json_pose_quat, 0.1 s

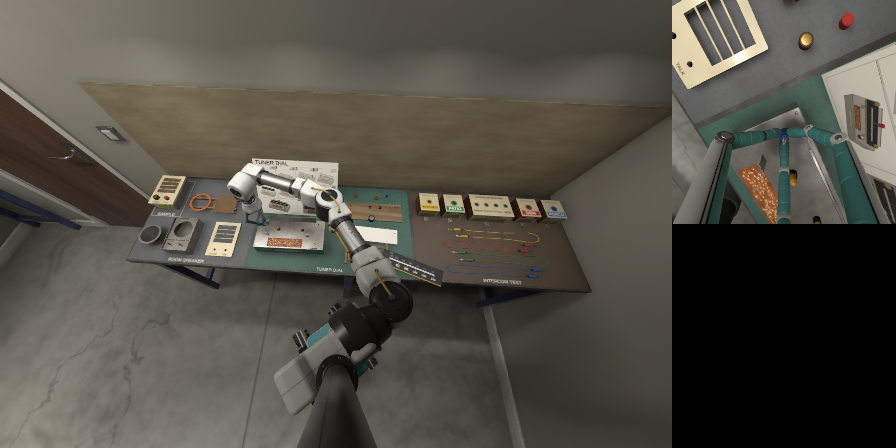R 675 -38 93, -2 2 -100, -5 -100 -2, 8, tips 0 -10 199, 9 6 199, -9 6 199. Base. Head -35 62. Camera 37 -42 1080, 38 -26 -89, -57 -82 0
{"arm": {"position": [0.675, -0.038, 0.093], "rotation": [0.008, -1.000, 0.023, 0.011], "gripper": 0.008, "thumb": [0.000, -0.010, 0.199], "index": [0.009, 0.006, 0.199], "middle": [-0.009, 0.006, 0.199]}, "base": [0.000, 0.000, 0.000], "head": [-0.606, 1.084]}

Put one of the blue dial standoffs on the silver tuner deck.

{"arm": {"position": [0.674, -0.038, 0.091], "gripper": 0.000, "thumb": [0.000, 0.000, 0.196], "index": [-0.006, -0.004, 0.193], "middle": [0.007, -0.003, 0.193]}, "head": [-0.603, 1.085]}
